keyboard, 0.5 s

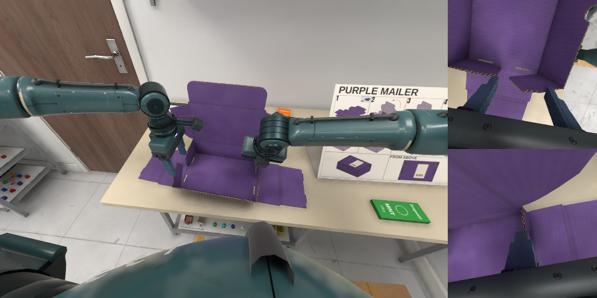R 107 425 369, 1 90 44, 98 7 -17, 0. L -141 412 347, 7 100 -1, -20 0 -98, 74. Base. Head 11 46. Camera 504, 0 72 70, 100 0 0

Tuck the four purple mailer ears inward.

L> d8 f15 w40 x1
